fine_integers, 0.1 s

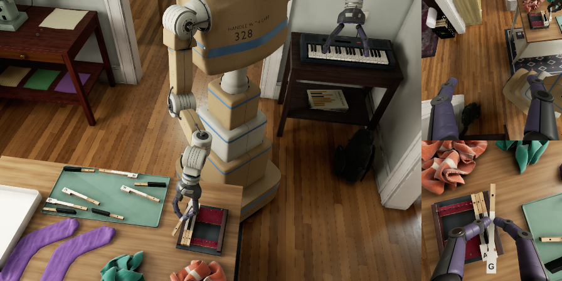R 376 -527 81, 21 -39 -89, -89 -46 -1, 3, tips 0 -9 145, 0 10 145. L 340 235 430, 42 -40 -82, -74 -67 -5, 126, tips 0 75 146, 0 -74 147. Base. Camera 892 -795 1149, -52 39 -76, 60 80 0
37609,-52665,8091,24366,-14857,5832,269,0,-940,14473,0,989,14548,34048,23471,43024,25657,-11545,8428,12610,0,7457,14601,0,-7409,14653,0,0,0

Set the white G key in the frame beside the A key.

39364,-51152,7799,25406,-13390,5944,0,0,1387,13111,0,-2439,12307,34052,23466,43027,25653,-11541,8421,12610,0,7458,14600,0,-7410,14652,2,5,1
